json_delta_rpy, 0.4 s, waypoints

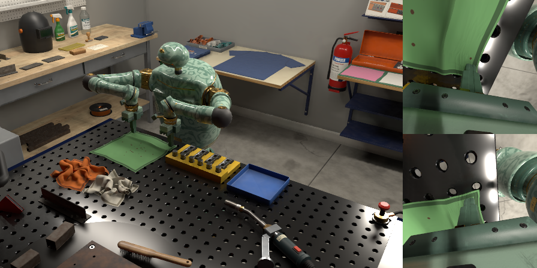R 386 -112 15, 0 1 -100, -100 -4 0, 0. L 380 137 15, 0 0 -100, -100 -4 0, 0. Base. Camera 1752 1324 1026, -71 -52 -47, -59 80 1

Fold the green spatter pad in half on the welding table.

{"right": {"position": {"x": 19.1, "y": -0.1, "z": 25.7}, "rotation": {"roll": -0.4, "pitch": -0.4, "yaw": 0.0}, "grip": 0.64}, "left": {"position": {"x": 19.1, "y": 0.8, "z": 26.8}, "grip": 0.64}, "base": {"forward": 0.1, "left": -0.1, "turn_left": 0.0}}
